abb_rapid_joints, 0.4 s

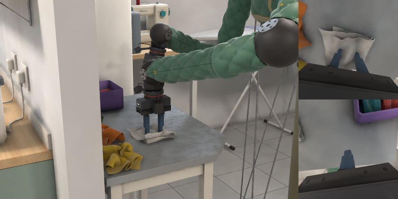R joints 1 24 -23 124 20 -99 18, 563 -183 102, 23 6 -97, 26 -97 0, 0. L joints 55 38 -92 103 56 -74 -10, 636 109 16, 1 0 -100, -98 -17 -1, 40. Torso joints 892. Base. Camera 1019 1442 560, -25 -92 -30, -96 27 -2
T_ROB_R: MoveAbsJ [0.6,24.4,-22.8,124.4,19.9,-99.4,18.4], vmax, fine, tool0;
T_ROB_R: g_MoveTo 0.0;
T_ROB_L: MoveAbsJ [55.3,37.9,-92.3,102.9,56.4,-74.0,-9.5], vmax, fine, tool0;
T_ROB_L: g_MoveTo 39.6;
Set_torso [891.5];
Set_base [0.0,0.0,0.0];

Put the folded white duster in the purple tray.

T_ROB_L: MoveAbsJ [55.2,37.7,-92.3,102.7,56.7,-74.2,-9.7], vmax, fine, tool0;
T_ROB_L: g_MoveTo 30.5;
